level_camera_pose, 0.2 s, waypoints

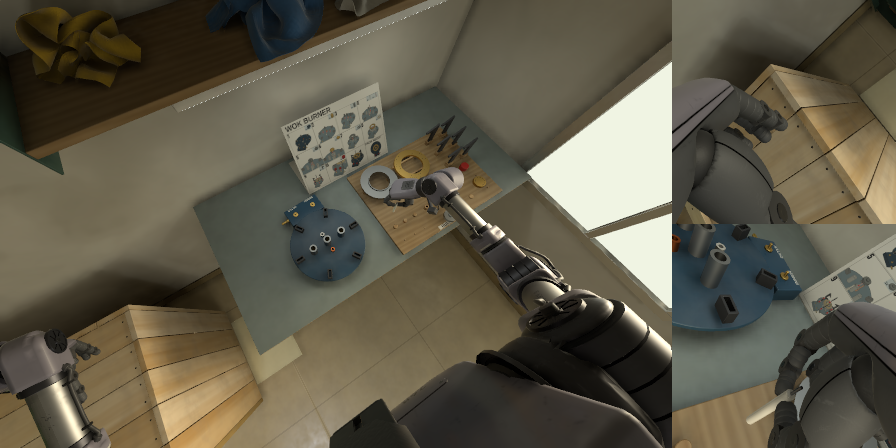R 218 810 389, 1 100 0, -96 0 30, 0, tips 15 37 108, 22 54 109, 5 45 63, -12 43 55, -28 40 51. L -577 651 -118, 10 81 -57, 56 -52 -65, 96, tips 15 12 123, 26 -105 124, 5 -106 125, -16 -106 122, -40 -102 103. Base. Camera 943, 0 93 36, 100 0 0
R554702347501600500404500530000t500500500i500500500m500500500r500500500l500500500 L356663220510581443556448435096t500500500i500500500m500500500r500500500l500500500 B500500500

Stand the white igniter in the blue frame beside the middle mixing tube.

R540701343500600500402500522000t502507497i499493496r500499501 L356663221510582443556448435096 B500501500
